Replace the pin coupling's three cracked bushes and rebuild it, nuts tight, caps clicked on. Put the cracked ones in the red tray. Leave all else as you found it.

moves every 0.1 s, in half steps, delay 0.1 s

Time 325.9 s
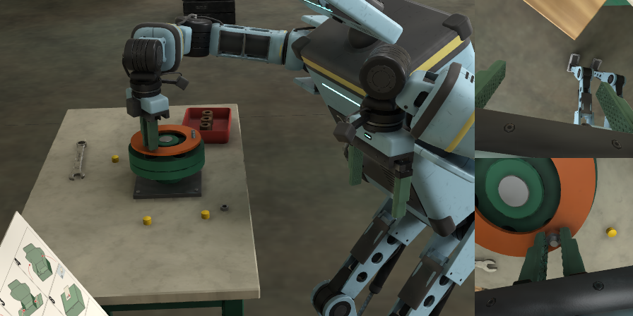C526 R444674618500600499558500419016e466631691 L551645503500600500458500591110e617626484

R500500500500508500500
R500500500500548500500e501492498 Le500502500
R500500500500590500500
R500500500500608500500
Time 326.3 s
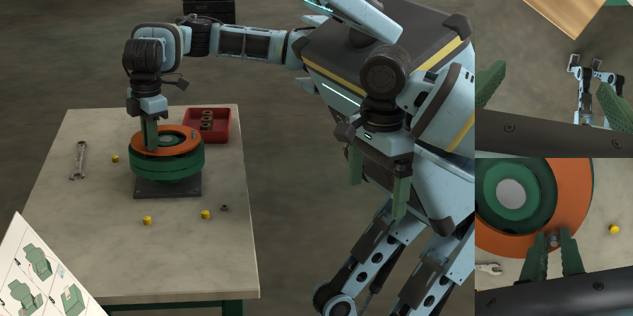C526 R444674618500600499546500411016e466630691 L551645503500600500458500591110e617626484

R500500500500612500500e500494497
R500500500500612500500
R500500500500612500500e500488503
R499500502500612500500
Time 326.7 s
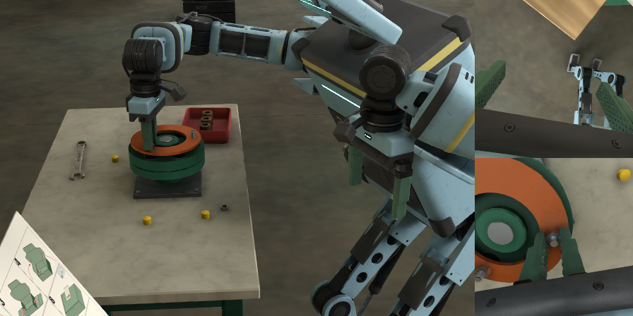C526 R444674618500600500466500406016e466629691 L551645503500600500458500591110e617626484

R499500502500614500500
R499500502500614500500
R499500502502614501500e500492500
R499500502502612501500
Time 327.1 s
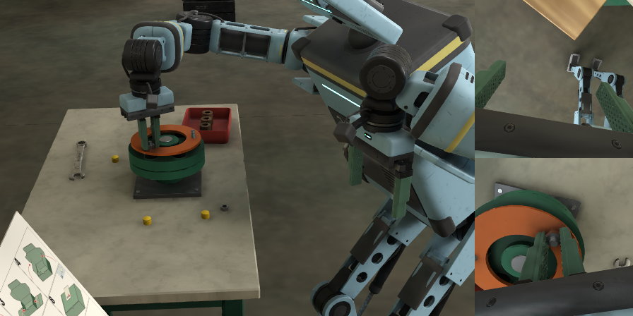C526 R444674618500600499407500462016e467628691 L551645502500600500458500591110e617626484

R499500502500614500500e502488501 Le502498501
R499500502500614500500
R499500502502612501500
R500500500502612501500e503488502
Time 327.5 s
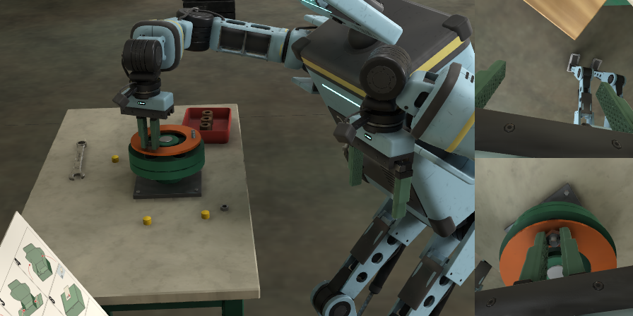C526 R444674618500600499410501543016e467626691 L551645502500600500458500591110e617626484

R502500501502614501500
R502500501502614501500
R502500501502612501500e503488502
R500500500502612501500
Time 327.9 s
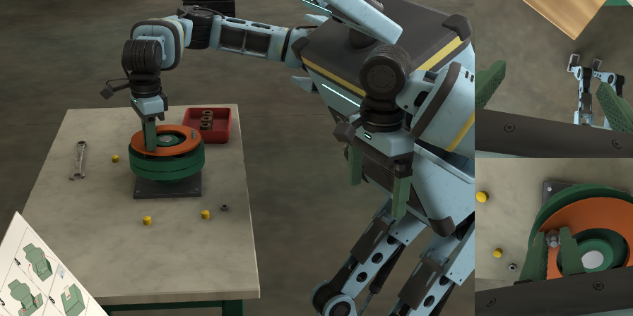C526 R444674618500600500472500596016e467625691 L551645503500600500458500591110e617625484

R500500500502612501500
R500500500500612503500
R500500500502612501500e503488500
R500500500500614500500
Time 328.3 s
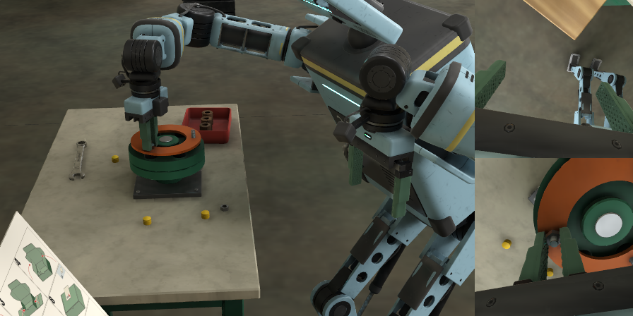C526 R444674618500600500552500585016e468623691 L551645503500600500458500591110e617626484

R500500500500606500500
R500500500502566501500e503490500
R500500500502524501500
hold
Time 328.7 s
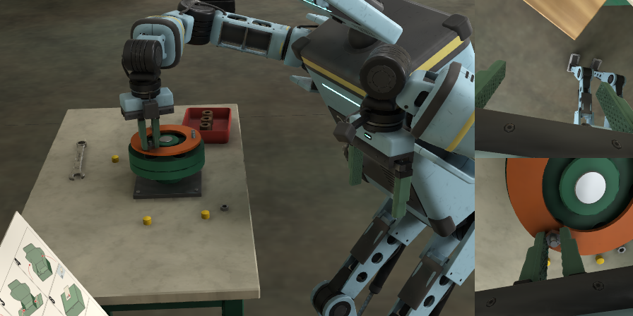C526 R444674618500600500595500532016e468621691 L551645503500600500458500591110e617626484

hold
R500500500500500500510
R500500500500500500509
hold
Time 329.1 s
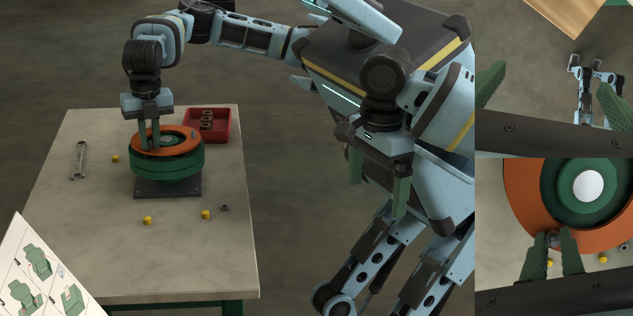C526 R444674618500600499595500530022e468621691 L551645503500600500458500591110e617626484

hold
R500500500502492501500
R500500500500456500500
R500500500500416500500
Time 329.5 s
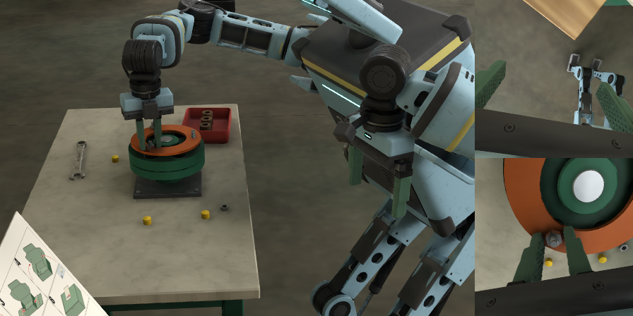C526 R444674618500600500595500532025e468621691 L551645503500600500458500591110e617626484

R500500500500396500500e499506502
R500500500500392500500
R500500500500390500500
R500502500501390498500e498508499
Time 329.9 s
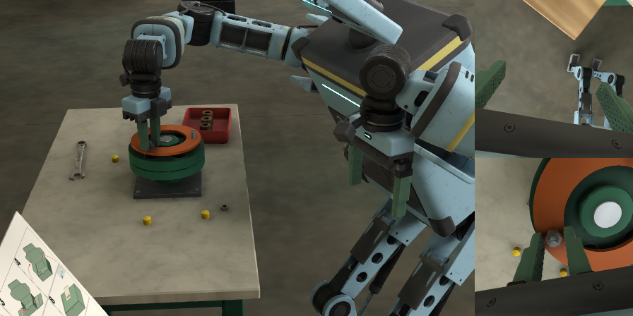C526 R444674618500600499552501585025e468623691 L551645503500600500458500591110e617625484

R500500500501392498500
R500500500500392500500
R500500500500392500500e499508502
R500500500500392500500
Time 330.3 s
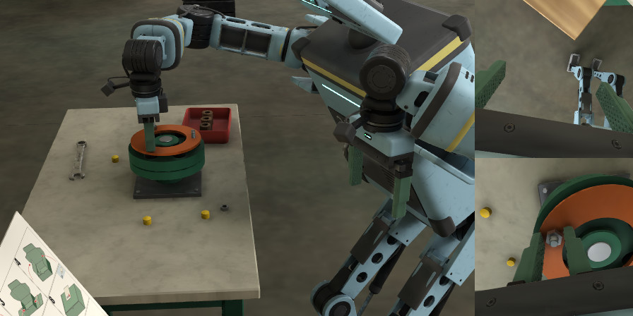C526 R444674618500600500474500597025e467625691 L551645503500600500458500591110e617626484

R500500500501392498500
R500500500501392498500e500502497
R500500500500392500500
R500498500500390500500
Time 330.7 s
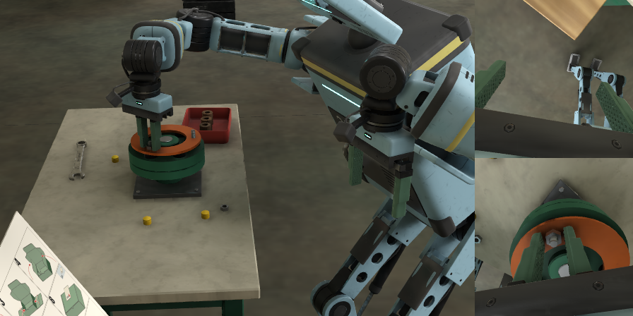C526 R444674618500600500413501549025e467626691 L551645503500600500458500591110e617626484

R500500500500392500500e498506499
R500500500500392500500
R500500500500390500500
R500502500500392500500e498506499
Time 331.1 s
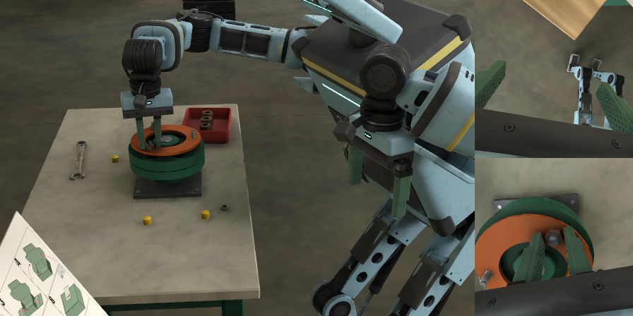C526 R444674618500600499404500470025e467627691 L551645503500600500458500591110e617625484

R500500500500392500500
R500500500500392500500
R500500500500392500500e500502503
R500500500500390500500
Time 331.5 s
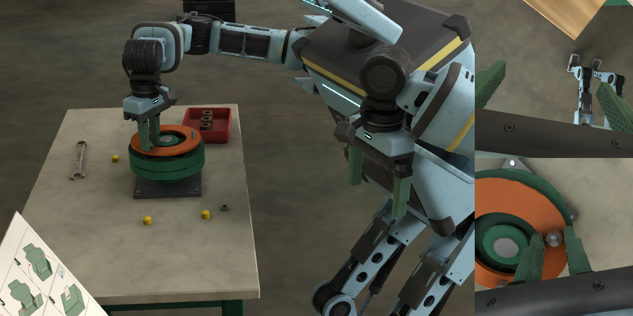C526 R444674618500600499455499411025e467629691 L551645503500600500458500591110e617626484

R500500500500392500500
R500502500501392498500
R498500499500392500500e500498500
R500500500500400500500
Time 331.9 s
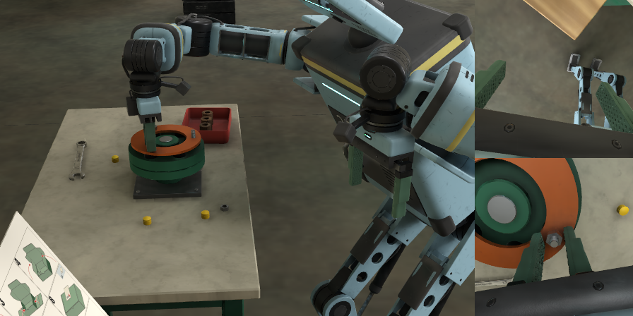C526 R444674618500600500534500406025e466631691 L551645503500600500458500591110e617625484

R502498501500436500500
R500498500500476500500
hold
hold
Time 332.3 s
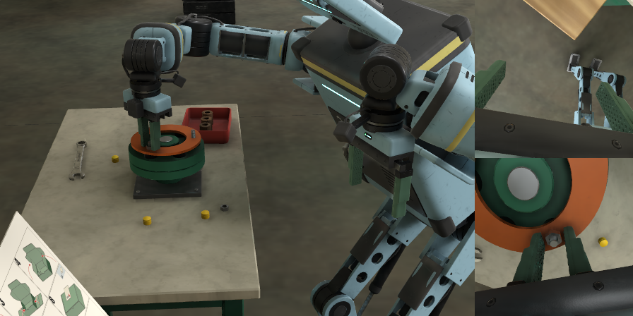C526 R444674618500600500574500432025e466630691 L551645503500600500458500591110e617626484

R500500500500500500483
hold
hold
hold
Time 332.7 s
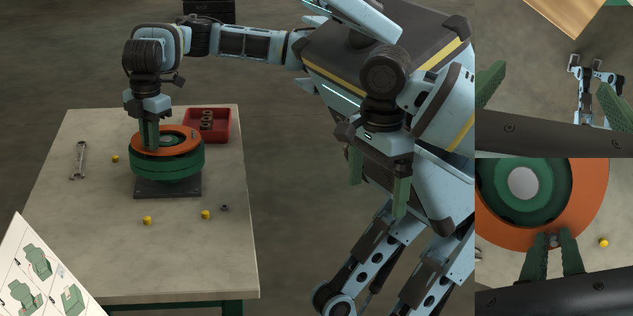C526 R444674618500600500574500432016e466630691 L551645503500600500458500591110e617626484

R500500500500508500500
R500500500500546500500
R500500500500588500500
R500500500499610502500e500494500
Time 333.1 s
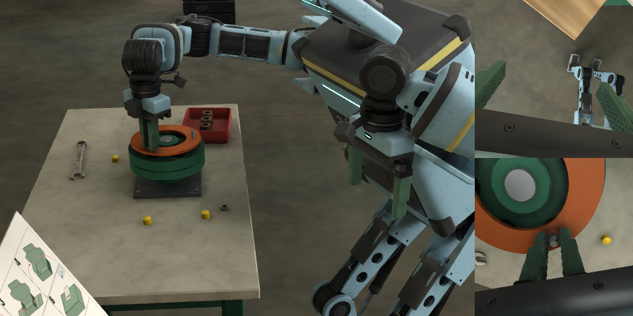C526 R444674618500600500564500423016e466631691 L551645503500600500458500591110e617626484

R500500500500614503500
R500500500502612501500e502490501
R500500500500612500500
R500500500500612500500
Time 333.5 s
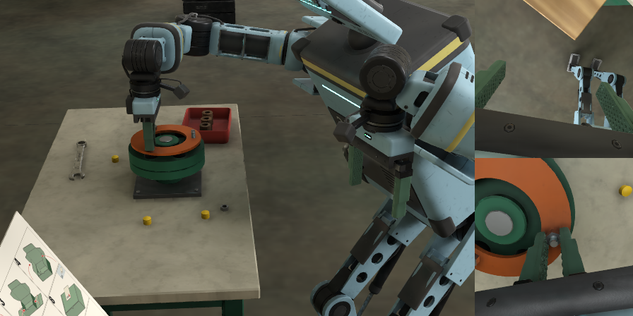C526 R444674618500600500487500401016e466629691 L551645503500600500458500591110e617626484

R500500500500614500500e500492500
R500500500502614501500
R500500500502612501500
R500500500500612500500e500494500
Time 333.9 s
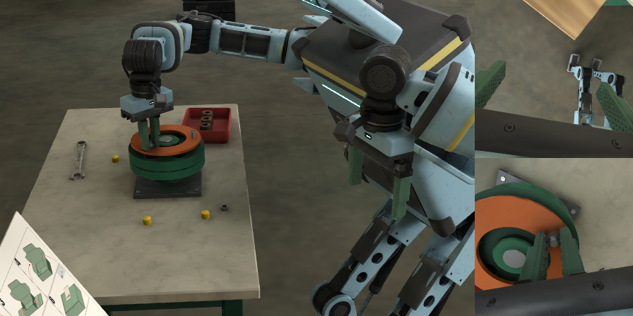C526 R444674618500600500417500444016e467628691 L551645503500600500458500591110e617626484

R500500500500614500500
R500500500500614500500e502490501 Le502498501
R500500500502612501500
R500500500502612501500
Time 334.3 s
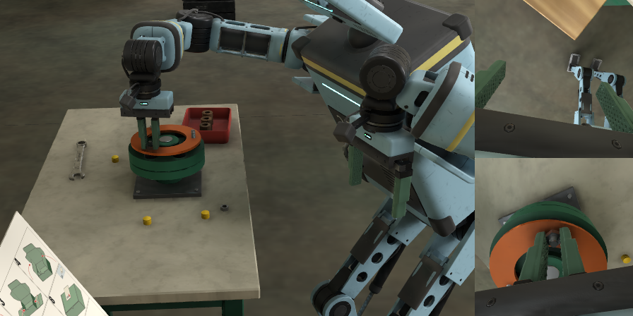C526 R444674618500600500403500524016e467627691 L551645503500600500458500591110e618625484

R500500500499612502500e502490501
R500500500499614502500 Le497506498
R500500500500614503500
R500500500502612501500
